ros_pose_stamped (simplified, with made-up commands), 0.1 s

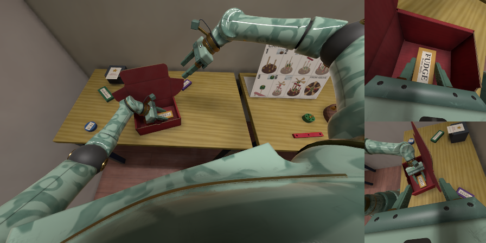R 538 -163 1075, 16 68 -71, 97 -23 0, 70. L 512 -35 807, -2 -71 -70, -100 2 0, 47. Base. Camera 110 -20 1416, 47 -15 -87, -30 -95 0
right_pose: {position: {x: 0.5378, y: -0.1630, z: 1.0746}, orientation: {x: -0.727, y: -0.573, z: -0.296, w: 0.235}}
right_gripper: {position: 0.0696}
left_pose: {position: {x: 0.5121, y: -0.0355, z: 0.8074}, orientation: {x: 0.646, y: -0.658, z: 0.269, w: 0.277}}
left_gripper: {position: 0.0473}
base: {forward: 0.0000, left: 0.0000, turn_left: 0.000}

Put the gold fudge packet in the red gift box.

right_pose: {position: {x: 0.5376, y: -0.1628, z: 1.0746}, orientation: {x: -0.727, y: -0.573, z: -0.296, w: 0.235}}
left_pose: {position: {x: 0.5125, y: -0.0356, z: 0.8019}, orientation: {x: 0.647, y: -0.658, z: 0.270, w: 0.276}}
left_gripper: {position: 0.0469}
base: {forward: -0.0002, left: -0.0001, turn_left: 0.000}
